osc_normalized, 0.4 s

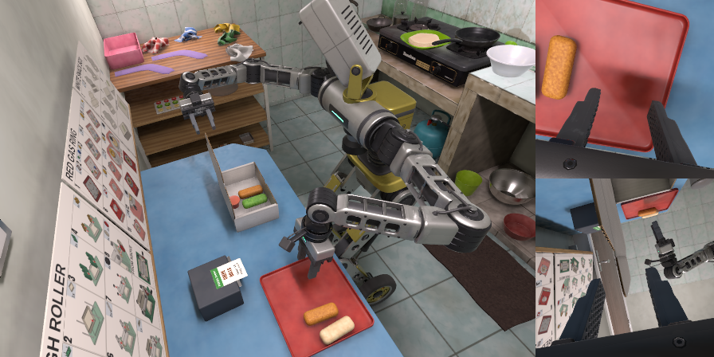R 520 -153 239, 0 94 -35, -100 0 0, 43. L 404 371 103, 18 0 -98, 1 -100 0, 49. Base. Camera 598 783 832, -20 -70 -68, -93 36 -9

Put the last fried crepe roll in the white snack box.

[0.000, 0.000, 0.000, 0.000, 0.000, 0.000, 0.23, -0.139, 0.485, -0.025, 0.000, 0.000, 0.000, 0.11, 0.000, 0.000, 0.000]
